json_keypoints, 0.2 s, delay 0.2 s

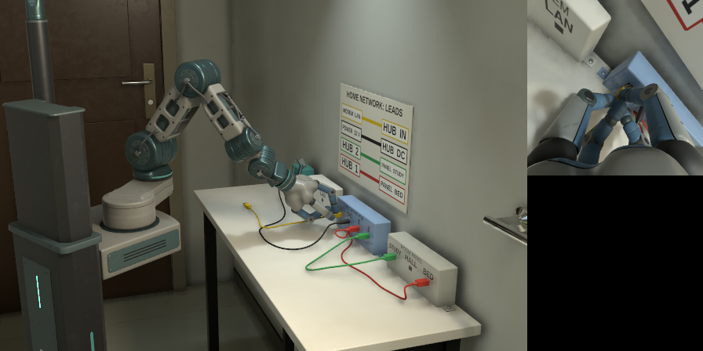R 494 -338 48, 65 -39 -66, -52 -86 -1, 1, tips 0 -10 156, 22 0 158, 0 10 156, 12 0 137. Base. Camera -939 -1351 666, 72 63 -28, 66 -75 0
{"arm": {"points": [416.5, -291.1, 126.4, 499.6, -328.7, 47.8, 488.8, -346.6, 47.7], "thumb": [0.0, -9.8, 155.9], "index": [22.3, 0.0, 157.6], "middle": [0.0, 10.1, 155.7], "ring": [11.7, 0.0, 137.1]}, "base": [0.0, 0.0, 0.000]}

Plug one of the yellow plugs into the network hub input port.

{"arm": {"points": [433.8, -301.4, 129.9, 517.6, -340.1, 52.6, 507.3, -357.3, 52.6], "thumb": [0.0, 0.1, 155.0], "index": [22.0, 0.0, 157.9], "middle": [0.0, -2.1, 152.8], "ring": [11.3, 0.0, 136.9]}, "base": [-0.2, 0.0, 0.000]}
